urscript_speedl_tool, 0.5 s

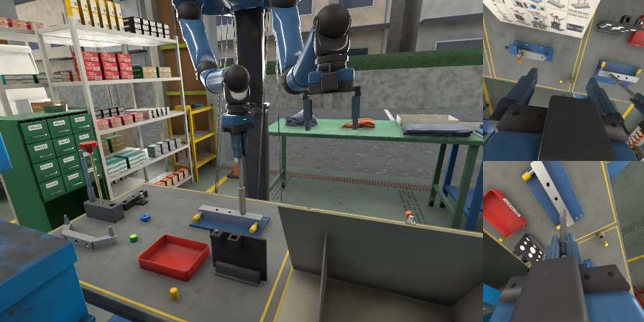R -15 231 783, 0 100 0, 67 0 74, 15. L 206 121 612, 1 99 -13, -92 6 39, 94. Base. Camera 1231, -1 31 95, 100 4 0

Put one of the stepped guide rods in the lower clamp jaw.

speedl(in_tool([0.000, 0.000, 0.002, 0.00, 0.00, 0.00]), a=5) # right
rq_move(173) # right
speedl(in_tool([0.000, 0.000, 0.000, 0.00, 0.00, 0.00]), a=5) # left
rq_move(0) # left
set_base([0.000, 0.000, 0.000])
